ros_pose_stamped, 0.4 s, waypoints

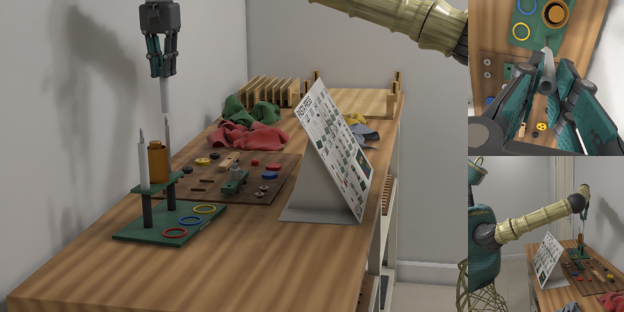R 876 -228 356, 0 0 -100, 82 -57 0, 16. Base. Camera 1097 1525 643, -20 -94 -27, -97 22 -4
pose: {position: {x: 0.8758, y: -0.2278, z: 0.3561}, orientation: {x: -0.887, y: -0.463, z: 0.001, w: 0.002}}
gripper: {position: 0.0159}
base: {forward: 0.0000, left: 0.0000, turn_left: 0.000}

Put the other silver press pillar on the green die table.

pose: {position: {x: 0.8763, y: -0.2275, z: 0.3471}, orientation: {x: -0.887, y: -0.463, z: -0.001, w: -0.001}}
gripper: {position: 0.0091}
